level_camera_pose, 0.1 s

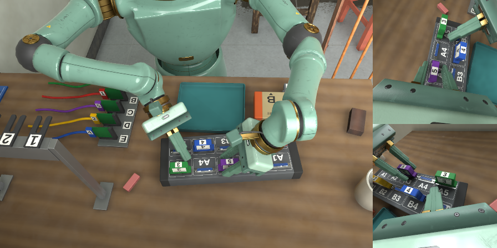R -74 667 341, 43 56 -71, -86 0 -52, 0. L 26 657 309, -58 82 -1, -2 0 100, 34. Camera 724, -9 83 54, 99 11 0
R481667335543556429414500448000 L506664327442582499498500600034

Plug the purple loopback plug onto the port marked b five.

R481672335541560431414501449000 L506665326442582499498499600021
